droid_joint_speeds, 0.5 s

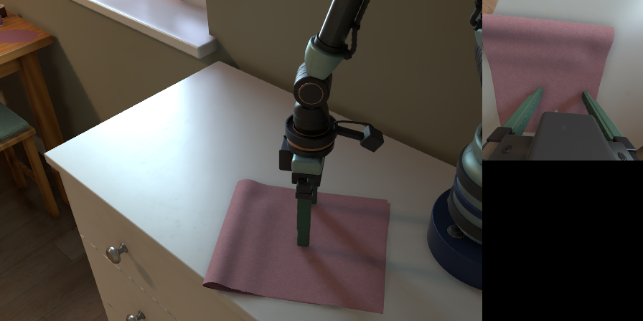R joints 12 19 143 17 1, 257 -57 968, 1 0 -100, -23 -97 0, 80. Camera 334 549 1573, 2 -78 -63, -100 1 -5

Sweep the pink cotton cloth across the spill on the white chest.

[0.12, 0.07, -0.02, -0.05, -0.02, 0.00]
